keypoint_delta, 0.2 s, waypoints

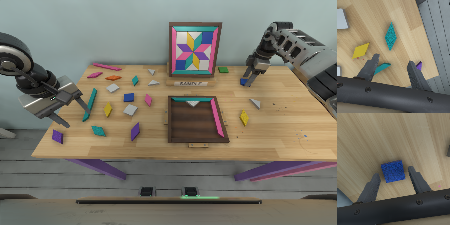R 385 400 479, 0 100 0, -25 0 -97, 60. L -300 333 218, 0 100 0, -66 0 -75, 60. Base. Head 0 55. Camera 1285, 0 82 57, 100 0 0

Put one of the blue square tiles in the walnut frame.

R500507500 L500500500497500496503500503 B500500500
